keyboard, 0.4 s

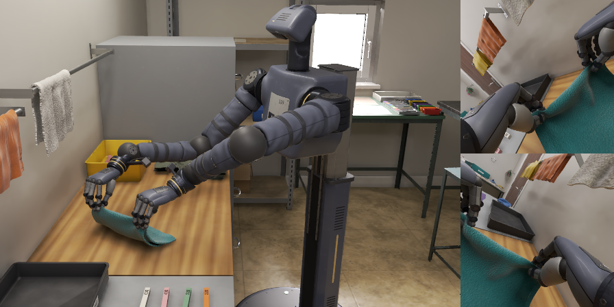R -412 638 1294, -16 89 -43, -46 -46 -76, 2, tips 17 34 125, 21 51 126, 4 50 126, -12 48 120, -27 49 110. L -263 638 1192, -40 89 -22, 71 45 54, 0, tips 15 -36 124, 24 -51 126, 4 -51 126, -11 -45 120, -28 -49 109. Base. Camera 731, 0 33 94, 100 -1 0

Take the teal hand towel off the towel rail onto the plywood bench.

R> a18 f38 s25 k1 q1 x2 L> a18 f38 s26 q1
